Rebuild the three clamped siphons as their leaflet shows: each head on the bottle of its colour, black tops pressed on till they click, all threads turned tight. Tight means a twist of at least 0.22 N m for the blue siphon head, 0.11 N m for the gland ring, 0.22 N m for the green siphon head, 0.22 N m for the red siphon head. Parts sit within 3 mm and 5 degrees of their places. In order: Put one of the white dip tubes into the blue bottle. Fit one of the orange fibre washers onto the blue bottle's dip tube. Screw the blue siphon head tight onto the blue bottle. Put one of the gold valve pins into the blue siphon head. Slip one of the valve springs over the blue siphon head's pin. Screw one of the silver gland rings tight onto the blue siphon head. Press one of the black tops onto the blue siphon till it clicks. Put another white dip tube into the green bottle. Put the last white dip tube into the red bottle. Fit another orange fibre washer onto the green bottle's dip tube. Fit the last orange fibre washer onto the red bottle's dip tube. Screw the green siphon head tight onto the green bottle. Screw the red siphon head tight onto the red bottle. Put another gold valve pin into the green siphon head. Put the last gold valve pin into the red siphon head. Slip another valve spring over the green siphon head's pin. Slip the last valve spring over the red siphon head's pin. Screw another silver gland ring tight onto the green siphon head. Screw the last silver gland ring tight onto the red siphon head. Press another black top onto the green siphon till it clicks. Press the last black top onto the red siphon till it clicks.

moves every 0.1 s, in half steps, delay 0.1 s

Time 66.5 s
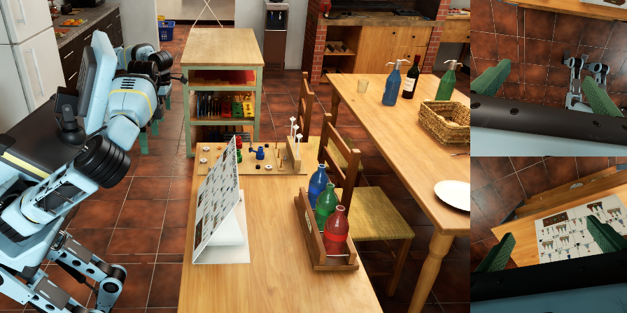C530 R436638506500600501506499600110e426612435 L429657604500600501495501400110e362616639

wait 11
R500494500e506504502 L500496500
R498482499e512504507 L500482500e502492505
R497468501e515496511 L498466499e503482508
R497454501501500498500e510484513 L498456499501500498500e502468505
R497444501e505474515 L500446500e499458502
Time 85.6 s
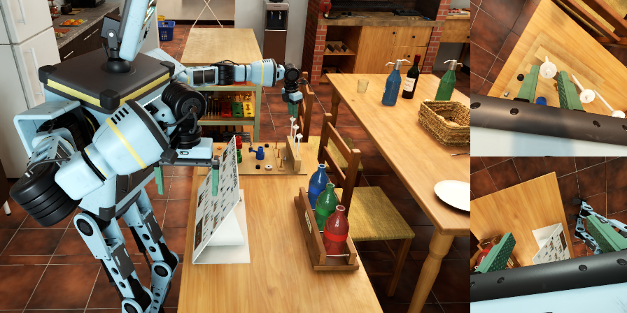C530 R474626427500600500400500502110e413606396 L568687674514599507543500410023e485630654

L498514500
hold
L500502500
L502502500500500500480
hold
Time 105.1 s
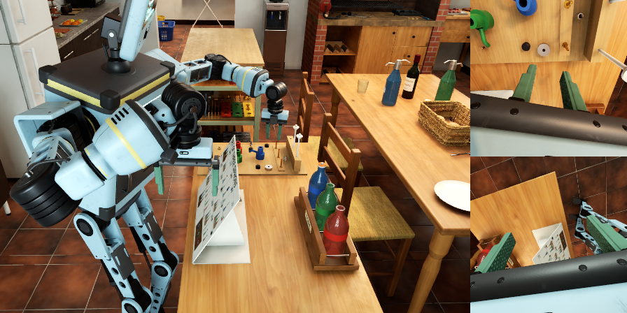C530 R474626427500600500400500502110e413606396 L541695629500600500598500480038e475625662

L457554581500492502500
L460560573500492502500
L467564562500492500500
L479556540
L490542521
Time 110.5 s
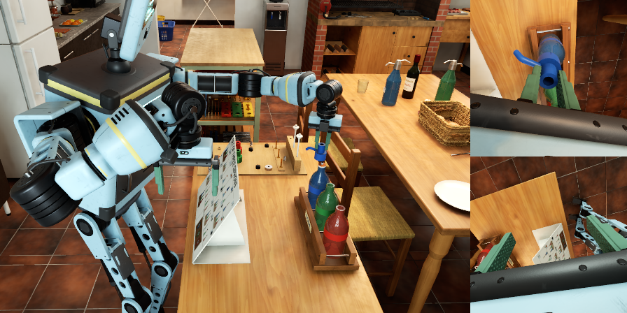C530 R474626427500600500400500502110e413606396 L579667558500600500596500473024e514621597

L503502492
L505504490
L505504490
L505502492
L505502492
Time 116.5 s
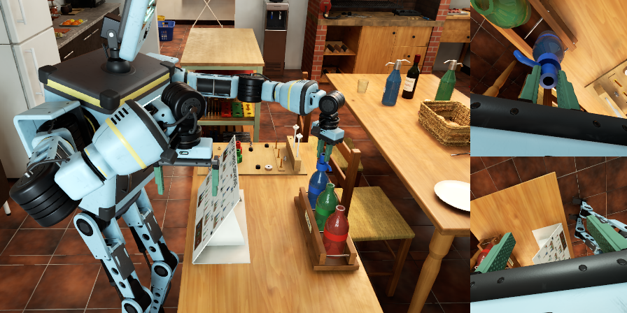C530 R474626427500600500400500502110e414606396 L581675553499600500457499590024e514622590

L502504502500608498500
L502504502500602498500
L502504502498566498500
hold
hold
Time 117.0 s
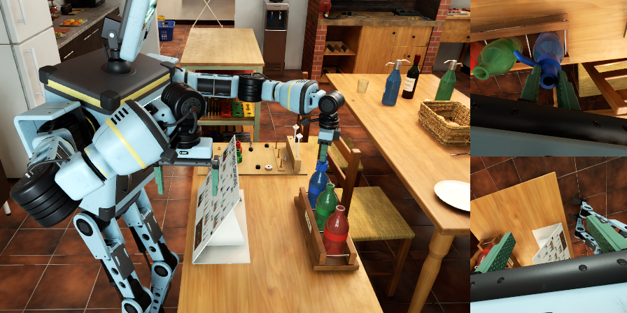C530 R474626427500600500400500502110e414606396 L581675554499600500532500595024e514622590

hold
L500500500500500500500
hold
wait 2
L500500500500500500510
hold
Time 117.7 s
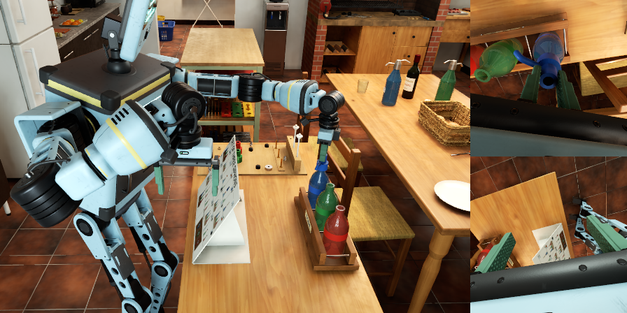C530 R474626427500600500400500502110e414606396 L581675554499600500533500594024e514622590

hold
hold
L502500500498486500500
L502500502498446498500
L502502504500412500500
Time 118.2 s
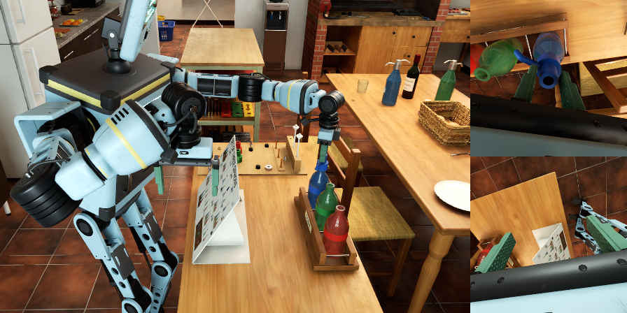C530 R474626427500600500400500502110e414606396 L581675554499600500529500596034e514622590

L500502502500398500500
L500500500500396500500
L500500500500396502500
L500502500498396502500e500496500
L500502500500398500500
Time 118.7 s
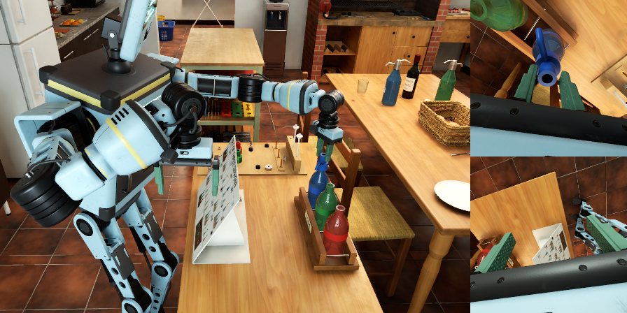C530 R474626427500600500400500502110e414606396 L581675554500600500442500581034e514624591

L500498500500398500500
L498500500498396502500
L500502500498396502500
L500502500500396502500
L500500500500396500500e500498498
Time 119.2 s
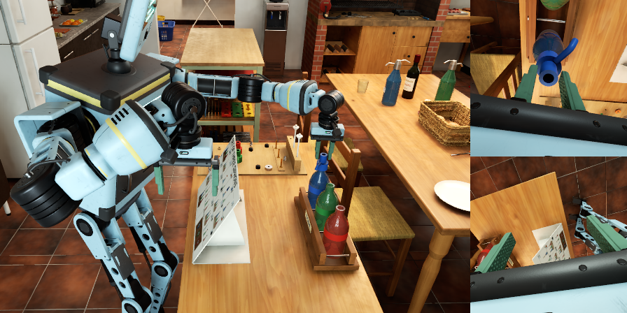C530 R474626427500600500400500502110e414606396 L581676554500600500401500488034e514624591

L500500500500398500500
L500498500500396500500
L500502500500396502500
L500500500498396502500
L500500500498396500500e502500506
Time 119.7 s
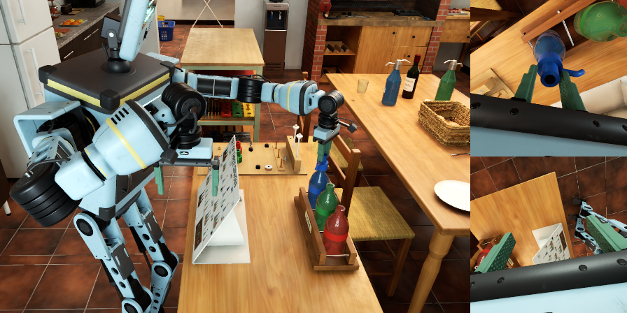C530 R474626427500600500400500502110e413606396 L581675554500600500446500416034e514624590

L500500500500396500500
L500500500500396502500
L500500500498396502500
L500500500498396500500
L500500502500396500500e502500504
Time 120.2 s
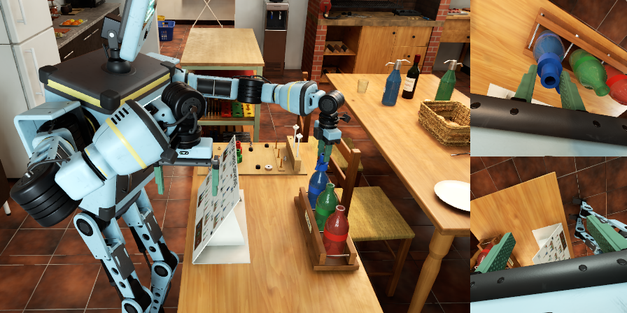C530 R474626427500600500400500502110e413606396 L581675554500600500540500408034e514625590

L500500500500398502500
L500500500500412500500
L500502498500452500500
L500500500
hold
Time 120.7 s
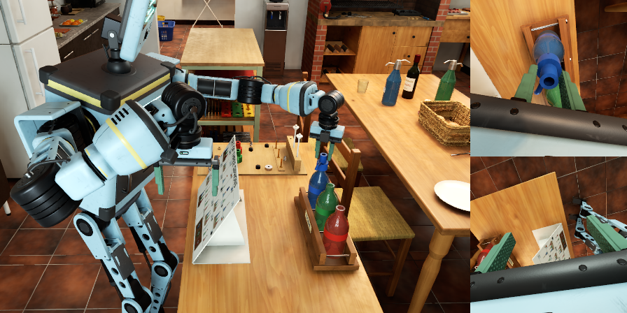C530 R474626427500600500400500502110e414606396 L581676554500600500593500464034e514626590

L500500500500500500466
hold
hold
hold
L498500502500518500500
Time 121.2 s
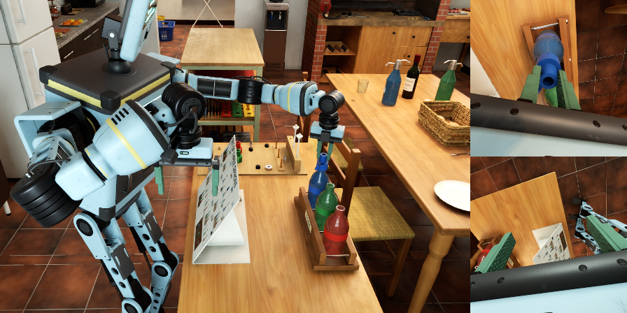C530 R475626427500600500400500502110e414606396 L581675554500600500594500465025e514626590

L498500502500558500500
L498500502500590500500
L498500502500602498500e502494506
L498500502500604498500
L498500502500604498500
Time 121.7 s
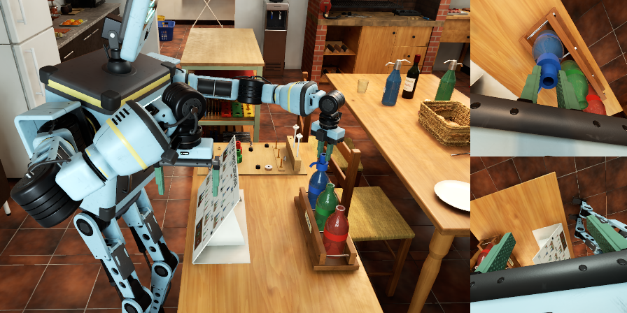C530 R475626427500600500400500502110e413606396 L582675554500600500552500415024e514625590

L496500502500606498500
L496500504500606498500
L496500504502606498500
L496500506502606498500e502494506
L496500506502604500500
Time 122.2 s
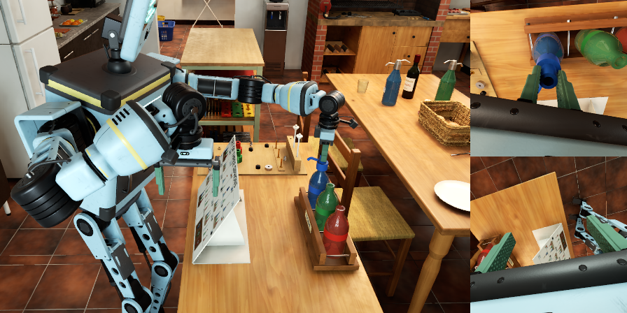C530 R475627427500600500400500502110e413606396 L582676553500600500467500406024e514625590

L498500506502604500500
L497500508502604498500
L497500508502606498500
L497500508502606498500
L499500508502606498500e501494508
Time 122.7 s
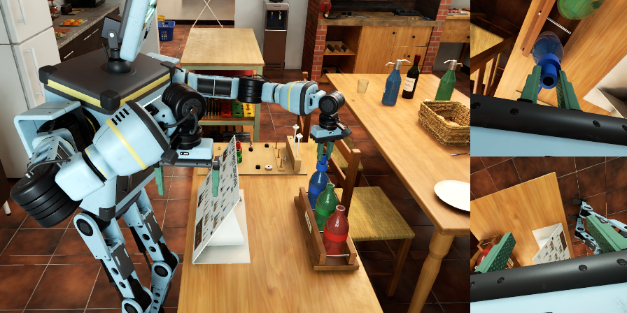C530 R475627427500600500400500502110e413606396 L581676553499600499403499475024e514624590

L499500508502606498500e501494510
Re498494500 L501500508502604496500e501498510
L501500508502604496500e499498510
L501500508500606496500e499498508
L501500508500606496500e499498508
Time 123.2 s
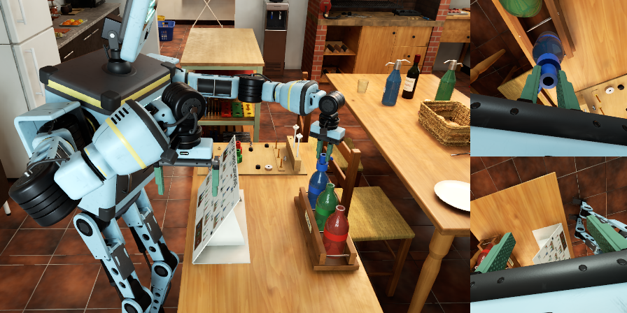C530 R475626427500600500400500502110e413605396 L581676553499600500425499566024e514623590

L504500506500606496500e499500510
L504500506500604496500
L504500506500604496500
L504500504500588496500
L504500504498550496500
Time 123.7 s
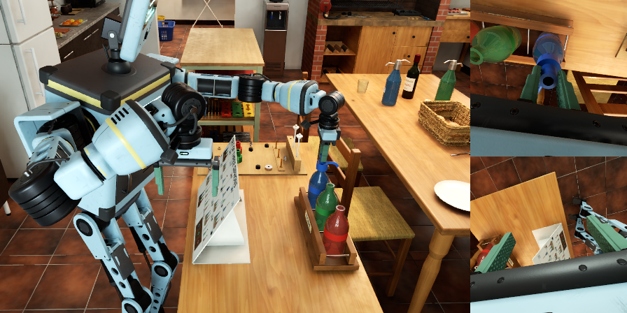C530 R474626427500600500400500502110e413606396 L581676554499600500512500599024e514623590

hold
hold
L504500504500500498510
hold
hold
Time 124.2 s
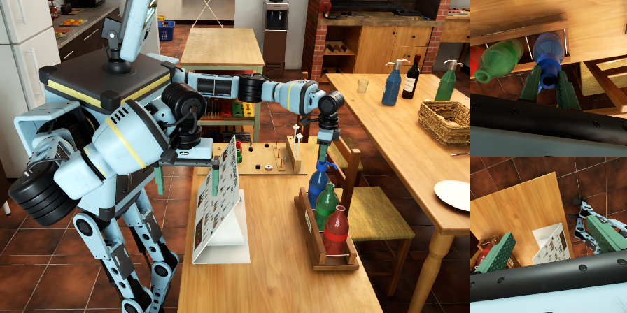C530 R474626427500600500400500502110e413606396 L581676554499600500534500594024e514623591

hold
L500500498500498500500
L500500498500466500500
L500500500498424500500
L500500500498402500500e500496504
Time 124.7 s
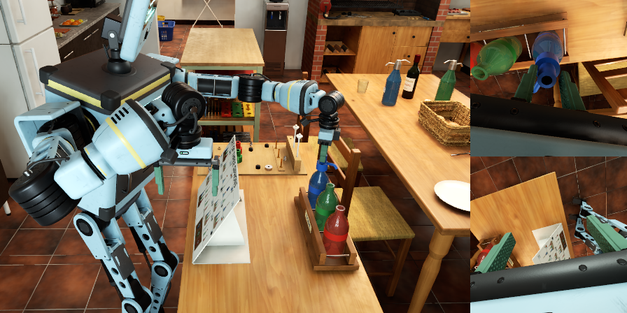C530 R474626427500600500400500502110e413606396 L581676554500600500524500597034e514623591

L500500500500396502500
L500498500500396502500
L498502500500396500500
L500500500500396500500
L500500500500396500500
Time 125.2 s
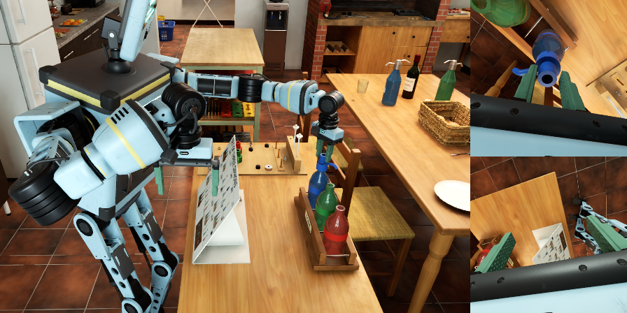C530 R475627427500600500400500502110e413605396 L581676554500600500427500569034e514624591

L500500500498396502500e500498500
L500500500498396502500
L502498500500394500500
L500502500500394500500
L500500500500396500500
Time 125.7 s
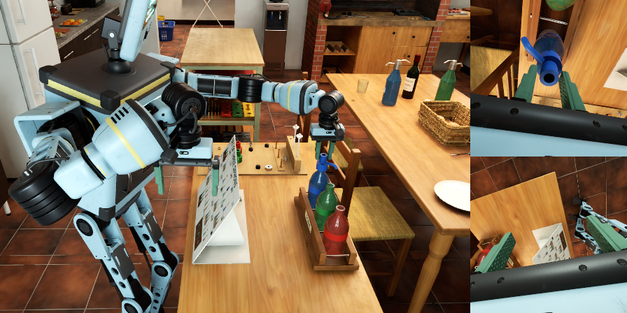C530 R474626427500600500400500502110e413605396 L581676554500600500401500487034e514624591

L500500500500396502500e500498500
L500500500498398502500
L500500500498396500500
L500498500500394500500
L500500500500396502500
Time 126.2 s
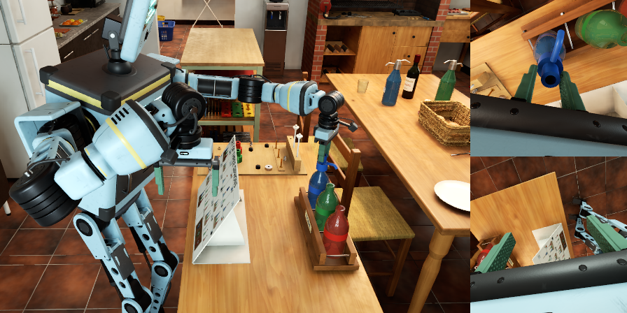C530 R474626427500600500400500502110e413606396 L581676554500600500465500406034e514625591

L500500500498396502500e498498498
L500500500498396500500
L500498500500396500500
L498504500500396502500
L500500500500396502500
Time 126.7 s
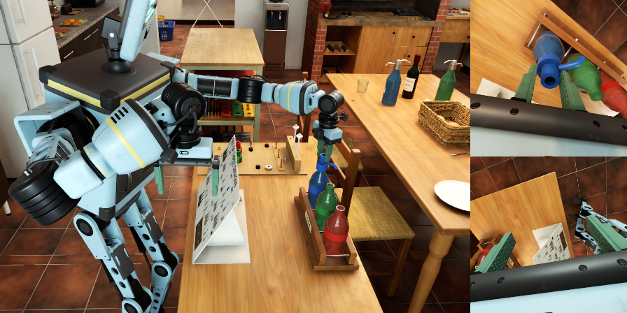C530 R474626427500600500400500502110e413605396 L581676554500600500550500413034e514625591

L500500500500400500500e500498502
L500500500500432500500
L500498500498472500500
L500500500
L500502500500500500466
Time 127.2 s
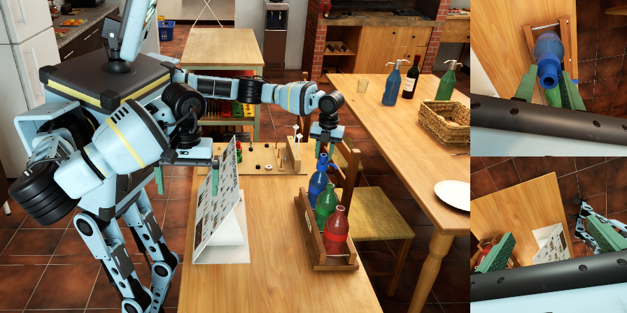C530 R474626427500600500400500502110e413605396 L581676554500600500594500466034e514625591

hold
L500500500
hold
L498500500500504500500
L498500500500536500500
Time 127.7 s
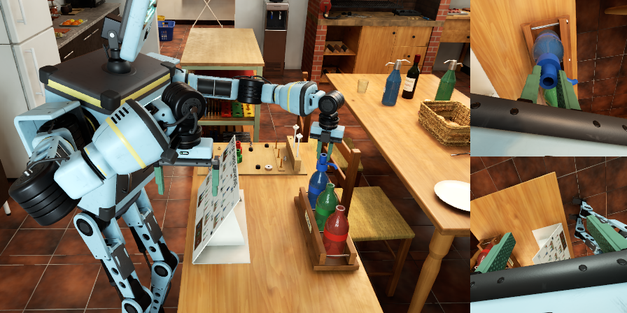C530 R475626427500600500400500502110e413605396 L582676554500600500594500467024e514625590

L498500500502576500500
L498500500502600498500
L498500502502604498500
L498500502502606498500
L496500502500608498500
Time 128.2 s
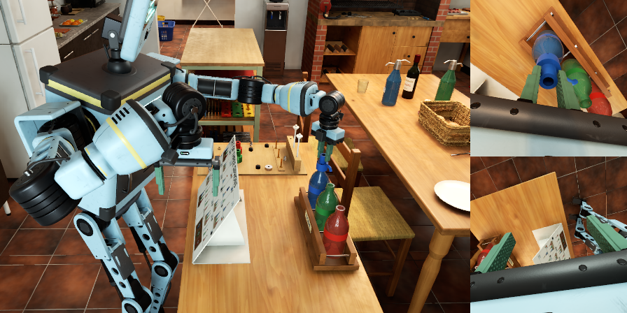C530 R475627427500600500400500502110e413605396 L582676554500600500554500416024e514625590

L496500502500606498500e501494508
L496500504500606498500
L496500504500604498500
L496500506502606498500
L496500506502604500500
